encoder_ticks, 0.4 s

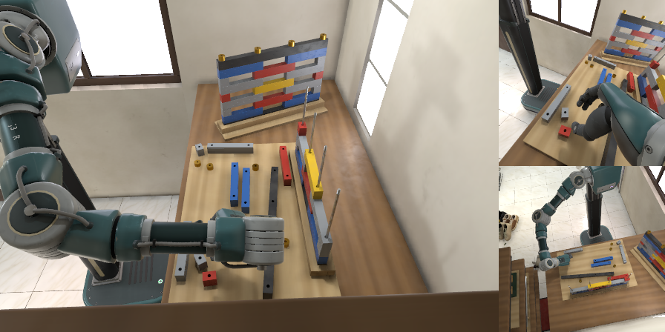R joints 33 64 -36 67 108 -103 -82, 393 -410 138, -40 4 -92, 8 100 1, 33, tips 15 23 124, 24 71 125, 7 71 126, -10 40 66, -22 39 59. Torso joints 769. Base. Camera 417 -797 743, 11 71 -70, 99 -17 -2
2428,2777,1634,2814,3274,876,1114,33,15,23,124,24,71,125,7,71,126,-10,40,66,-22,39,59,769,0,0,2048

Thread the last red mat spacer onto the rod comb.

2390,2746,1618,2728,3237,895,1003,32,15,23,124,24,71,125,7,71,126,-10,40,66,-21,39,59,769,0,0,2048
